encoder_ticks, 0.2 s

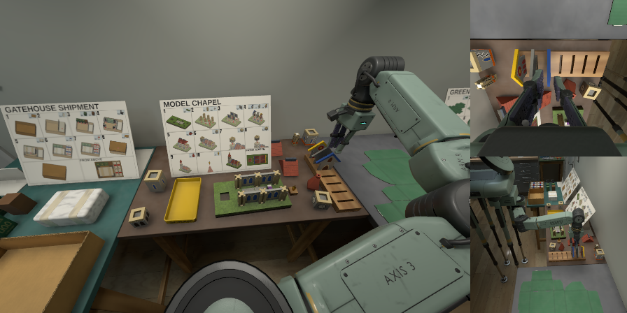R joints 82 106 -79 72 -78 105 -97, 647 -414 986, 0 0 -100, -100 0 0, 19. Torso joints 609. Base. Head -5 43. Camera 239 -7 1344, 73 -7 -68, -9 -100 0
2981,3254,1145,2864,1164,3242,943,19,609,0,0,2048,1990,2534

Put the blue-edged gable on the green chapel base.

2983,3248,1142,2872,1161,3236,947,19,609,0,0,2048,1990,2534
